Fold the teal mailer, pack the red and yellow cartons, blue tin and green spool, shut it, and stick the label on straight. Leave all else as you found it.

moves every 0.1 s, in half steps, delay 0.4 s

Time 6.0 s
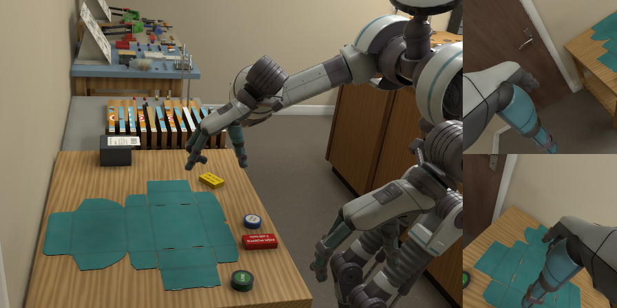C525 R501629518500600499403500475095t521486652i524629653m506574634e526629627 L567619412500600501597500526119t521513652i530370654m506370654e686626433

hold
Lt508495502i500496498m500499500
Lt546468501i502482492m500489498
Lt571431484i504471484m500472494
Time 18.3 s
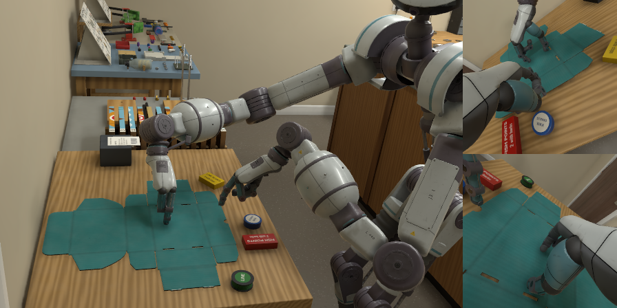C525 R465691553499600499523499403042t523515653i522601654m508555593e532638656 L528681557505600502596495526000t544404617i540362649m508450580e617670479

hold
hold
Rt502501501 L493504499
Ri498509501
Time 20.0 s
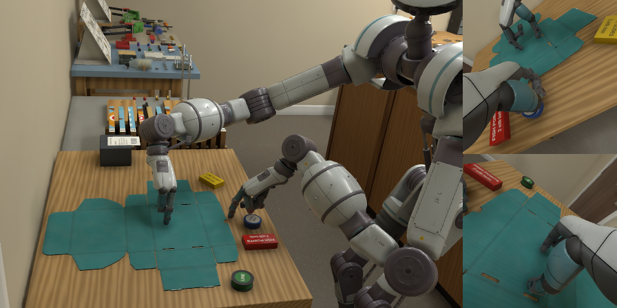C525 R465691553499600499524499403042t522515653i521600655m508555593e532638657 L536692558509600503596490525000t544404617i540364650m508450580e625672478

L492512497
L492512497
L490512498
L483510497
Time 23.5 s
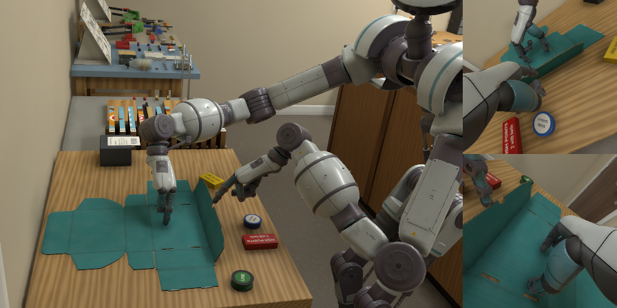C525 R465691552499600499523499403043t522515653i521602655m508555593e532638657 L528681556505600502597495526000t544404617i542343639m508450580e618669478

Rt500507500i501495500m500500496 Li500505502
Rt500506500i501496500m500500496 Li500502501
Rt500505500i501497500m500500496 Li499502501
Rt500504500i501498501m500500499 Li499503502
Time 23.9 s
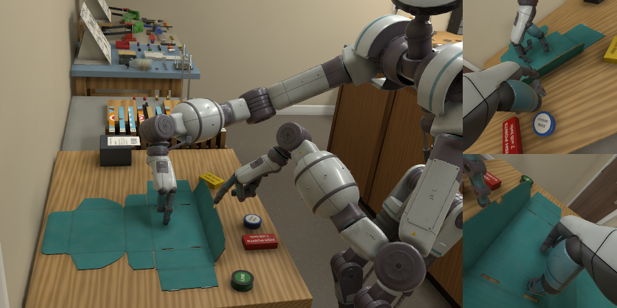C525 R465691552499600499523500403043t521514653i521601654m508554589e532638656 L528681556505600502597495526000t544404617i543350643m508450580e618670478

Rt500503500i501499501m500500502 Li499503502
Rm500500503 Li499500500
Rm500500504 L482498495i499501500
Rt500502500 L475490493500500500500i498501500
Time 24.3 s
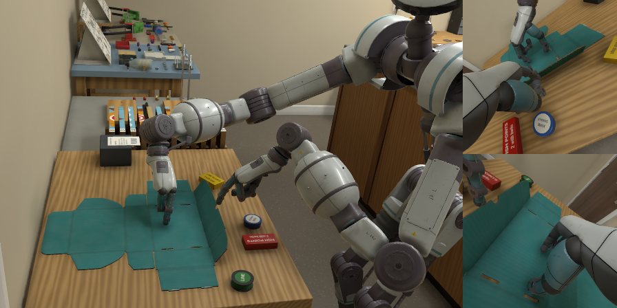C525 R465691552499600500522500403044t521513653i521601654m508554584e532638656 L528681556505600502597495525000t544404617i542357646m508450580e618669478

Ri501500500m500500503 L486498484500500504500i498500500
L512516473500500509500
L539536461499498512500
Rm500500501 L554546454497498512500
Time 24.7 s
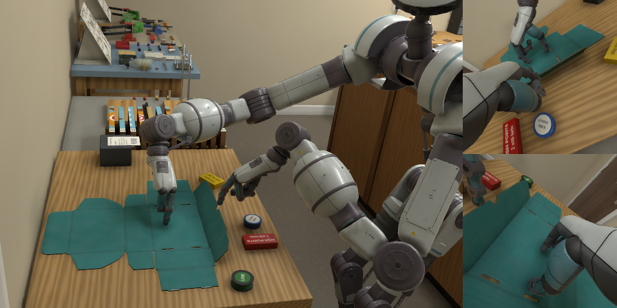C525 R465691552499600499522499403043t521514653i521601654m508554588e532638656 L526680556505600502597495525000t544404617i541363649m508450580e617669478

L550552450497500512500e598486439
L536552449497502512500i500501501e592478440
L525552447495502513500e584476448
L517554449497500512500i501502501e576476455
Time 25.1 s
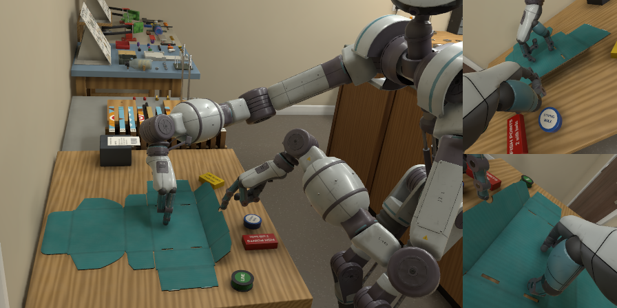C525 R465691552499600499523500403044t521513653i521601654m508554590e532638656 L531683550498600500597502525000t544404617i540363649m508450580e624669473

Rm500500501 L504540459498500510500
L489524476
L480510489
L478502494500500500500
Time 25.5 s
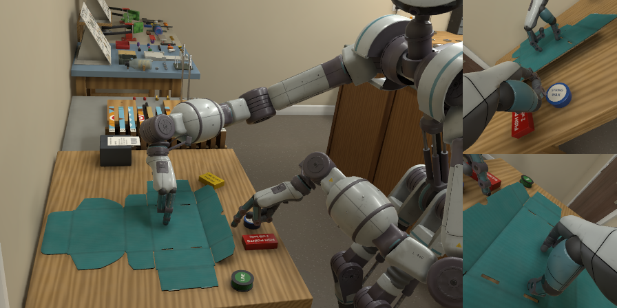C525 R465691552499600499522500403044t521513653i521601654m508554591e532638656 L539693539488599497596513524000t544404617i540363650m508450580e644665462

L483494497
L488488497499500503500
L486484498498500510500
L483484497497500517500
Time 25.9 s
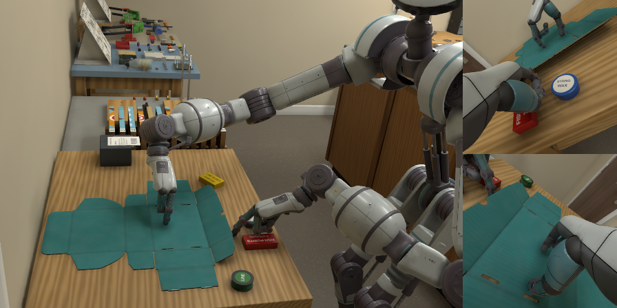C525 R465691552499600499522500403044t521513653i521601654m508554592e532638656 L538697535484599496596516524000t544404617i540364650m508450580e650663457

L476482495495500519500
L466478491497500517500e494498496
L450480487498500510500e475496498
L439488485i500497499e463496501
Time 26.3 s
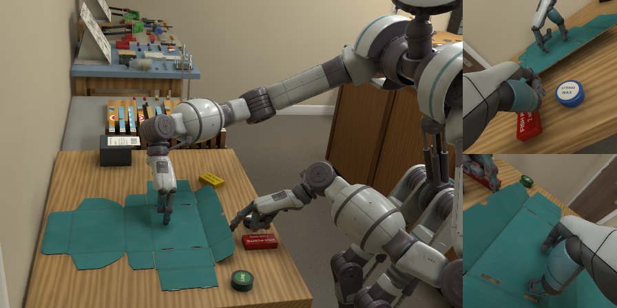C525 R465691552499600499523500403044t521513653i521601654m508554592e532638656 L536693534479598495595521524000t544404617i540364650m508450580e649662457

L432494484501500497500i500496498e456496504
L428498481501498493500e450494505
L428502480503498488500i500494497e442492506
L428508481505500482500
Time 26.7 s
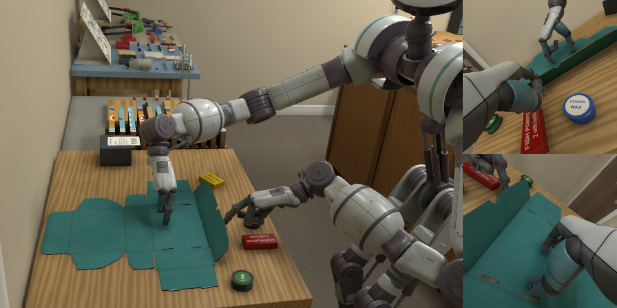C525 R465691552499600499522500403044t521513653i521601654m508554592e532638656 L529689533470595493592531523000t544404617i540367651m508450580e648662457

L435516483506500478500
L447520484504500479500
L463520490503498483500
Li500494498
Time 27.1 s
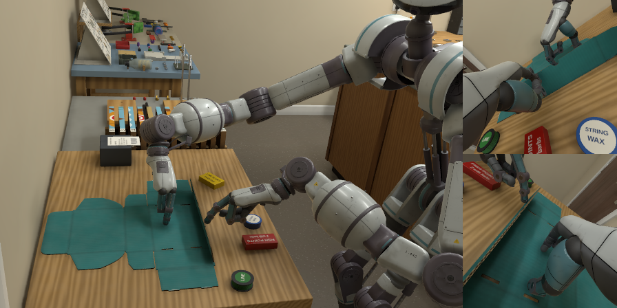C525 R465691552499600499522500403044t521513653i521601654m508554592e532638656 L517687530473596494593528524000t544404617i540367650m508450580e638661458

L498504495
L514482496501500493500i501490497
L498464481501504493500i501491497
L470454461501510497500i501493498e482460464
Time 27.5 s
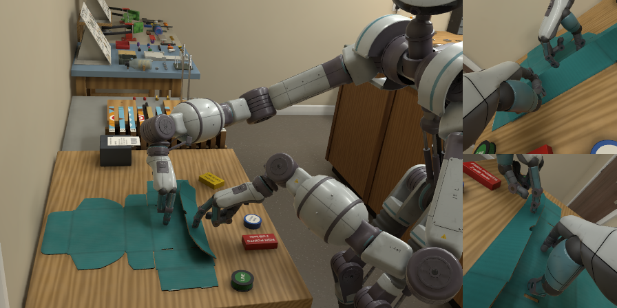C525 R465691552498600499522500402044t521514653i521601654m508554592e532638656 L509688528484599497596516524000t544404617i539371651m508450580e628660460

L442452443500514500500i501494498e475448459
L430454435500516500500i501501501
L423454434499516503500i500505502
L425456435500516504500i500505502
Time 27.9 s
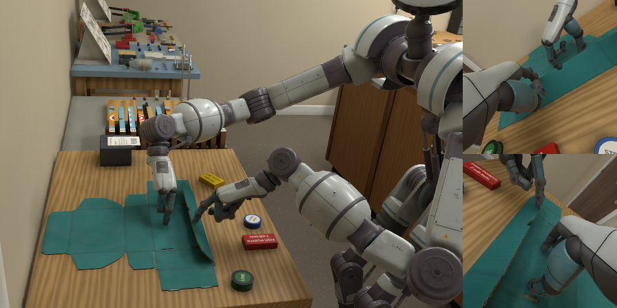C525 R465691552499600499522500403044t521513653i521601654m508554592e532638656 L511683527485599497596515523000t544404617i540363649m508450580e628658458

L447470454i500503501
L475490478501504502500
L492506497i500501500
hold
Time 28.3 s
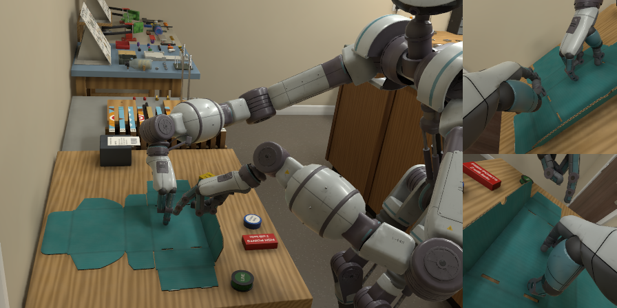C525 R465691552499600499522500403044t521513653i521601654m508554592e532638656 L496671513483599498598517511000t544404617i540362649m508450580e623648450

hold
hold
L493508499
L494510501
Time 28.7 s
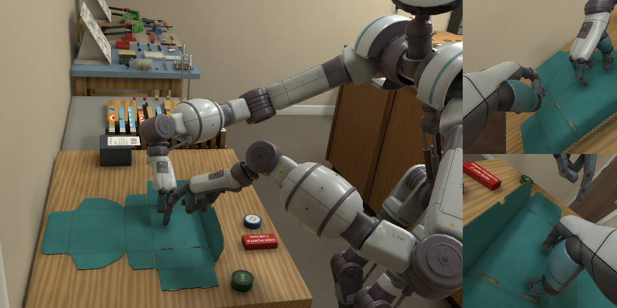C525 R465691552499600499522500403044t521513653i521601654m508554592e532638656 L492667509482598499598518507000t544404617i540364649m508450580e621644448

hold
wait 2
Lt500501501i499500500
Lt499514515i495501501m500500501
Lt494543533i490503503m501499505
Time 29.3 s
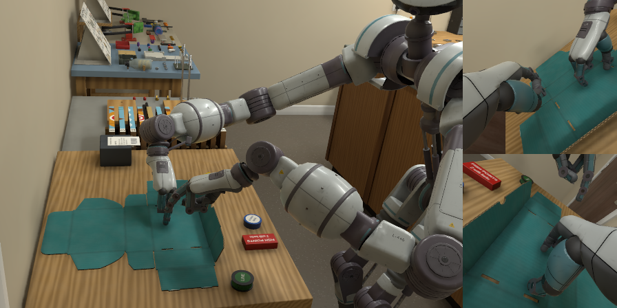C525 R465691552499600499522500403044t521513653i521601654m508554592e532638656 L492668509482598499598518507000t544404617i540364649m508450580e621644448

Lt488574536i487507504m501499507
Lt483584521i490506503m501497510
Lt484560505i492504501m500497508
Lt489537495i495501500
Lt494519495
hold
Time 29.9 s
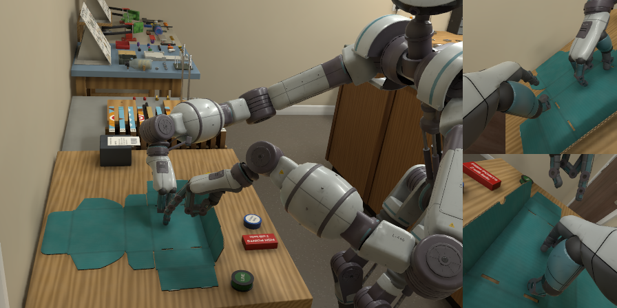C525 R465691552499600499522500403044t521513653i521601654m508554592e532638656 L492668509482598499598518507017t539445650i530366652m508449585e621644448

L507514495t499498500i500502501
L540528491501500497500t500491501i500505501
L558544488500502496500t500488501i500508501e560496473
L539556489t500489500i500509501e549500483
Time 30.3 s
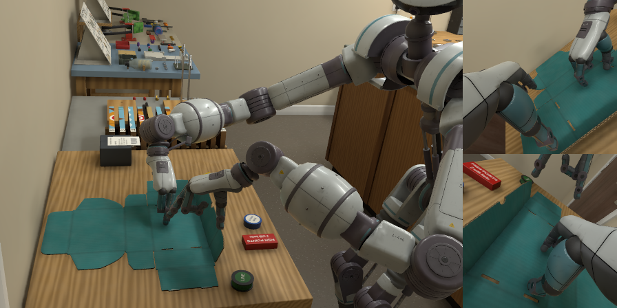C525 R465691552499600499522500403044t521513653i521601654m508554592e532638656 L492668509482598499598518507081t523509653i522371653m508446592e621644448

L509566490t499489500i499510500e528510499
L486574493t499489500i499510500e513518510
L474566492t500493500i500510500
L464538483501500502500t500495500i500510500
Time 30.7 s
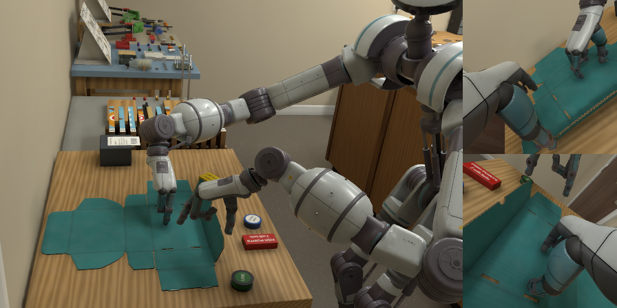C525 R465691552499600499523500403044t521513653i521601654m508554592e532638656 L500672508483598499598517507072t522504653i522377654m508446593e628644445

L454512481t500496500i500505500
L443494486t500501500i500505500
L437490497499496498500t500496500i500504500
L436494509500492489500t500485499i501514499m500500497
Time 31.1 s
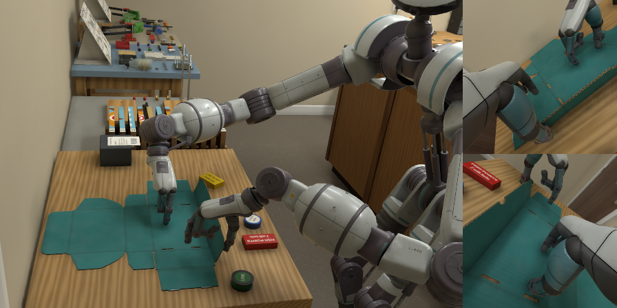C525 R465691552499600499522500403044t521513653i521601654m508554592e532638656 L500685506483599499598517506053t521491653i521390655m508446593e632647446

L440498527501492482500t501474498i502522498m500501496
L448498540503490477500t500499500i500497500m500500501
L464502551503488477500e422500545
L479506557501488482500t500514501e436504544
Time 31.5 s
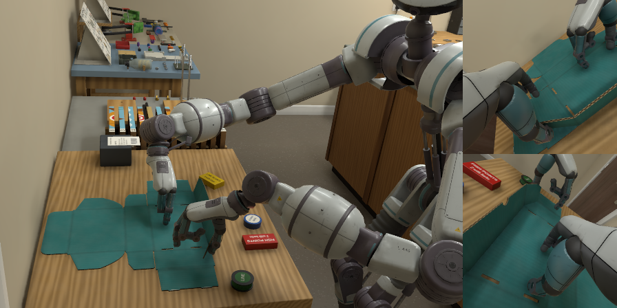C525 R465691552499600499522500403044t521513653i521601654m508554592e532638656 L490684503483598499598517507048t522491653i521398655m508446593e625647449

L494508560501488487500t501509500e455510542
L509514560501486488500e471518539
L517516554502488490500
L521522539t502501500
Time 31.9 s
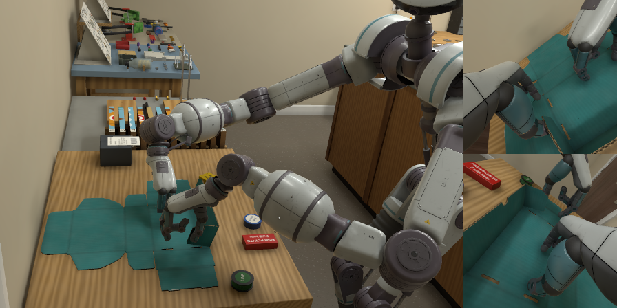C525 R465691552499600499523500403044t521513653i521601654m508554592e532638656 L482683511497600500599503515036t521481653i522403654m508446592e608648458

L518522527500498496500t502500500
L518524521t501499500
L512522517501500497500
L501516506t501499500
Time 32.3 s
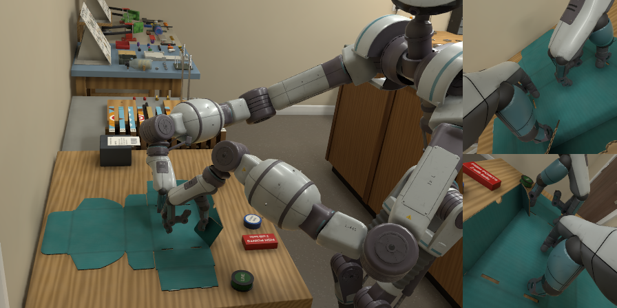C525 R465691552499600499523500403044t521513653i521601654m508554592e532638656 L484684524505600502597495523046t521489653i522399654m508446593e601651466

L475510493501502497500
L436502474499506498500
L410496454499508498500e455468502
L410490435502508499500t500499500e458460494
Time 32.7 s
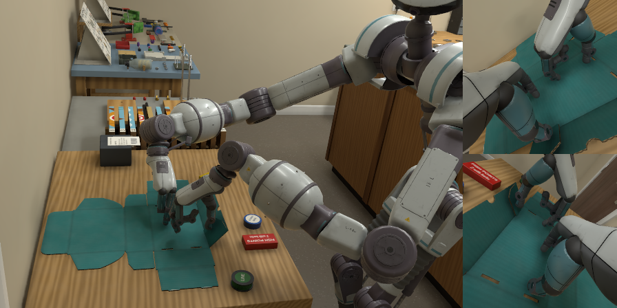C525 R465691552499600499523500403044t521513653i521601654m508554592e532638656 L489687529506600502597493524044t521487653i522399654m508446593e603654467

L427490419501508497500t499499500
L452492405501508497500
L477498399501510497500
L504506395501510497500
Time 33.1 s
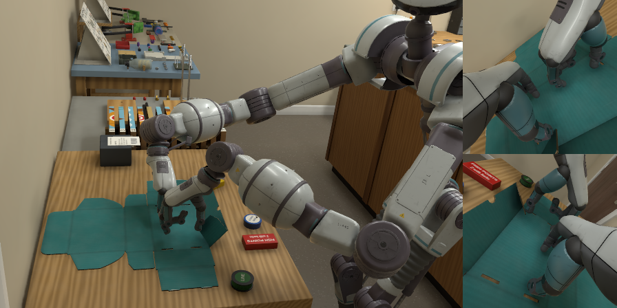C525 R465691552499600499522500403044t521513653i521601654m508554592e532638656 L479686524508600501598492521044t522487653i522399654m508446593e597650469

L520512397501510497500
L523520404501510497500e545484449
L516526427501508497500e534486463
L504536463
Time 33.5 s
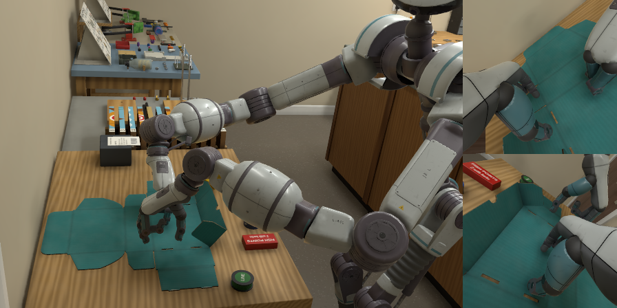C525 R465691552499600499523500403044t521513653i521601654m508554592e532638656 L470684506510599501598489514043t521486653i522399654m508446593e594643464

L495538493
L493528503
L494514501
hold
